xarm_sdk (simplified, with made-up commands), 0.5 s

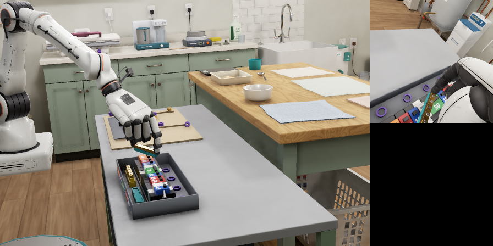R 512 -455 131, 12 14 -98, 56 -83 -5, 58, tips 21 14 177, 22 122 178, 9 64 89, -14 61 79, -31 59 72. Base. Camera 339 -1883 605, 20 94 -27, 97 -23 -5
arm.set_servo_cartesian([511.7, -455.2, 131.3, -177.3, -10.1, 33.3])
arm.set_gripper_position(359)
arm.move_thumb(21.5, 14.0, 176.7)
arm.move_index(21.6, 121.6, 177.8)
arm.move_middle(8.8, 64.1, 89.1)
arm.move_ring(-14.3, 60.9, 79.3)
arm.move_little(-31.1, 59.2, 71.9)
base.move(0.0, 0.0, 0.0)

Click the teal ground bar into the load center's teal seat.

arm.set_servo_cartesian([466.6, -574.3, 121.2, -177.1, -12.2, 5.0])
arm.set_gripper_position(266)
arm.move_thumb(22.3, 29.9, 175.5)
arm.move_index(22.6, 106.1, 177.1)
arm.move_middle(8.8, 64.2, 89.0)
arm.move_ring(-14.6, 60.6, 79.4)
arm.move_little(-30.4, 58.9, 72.4)
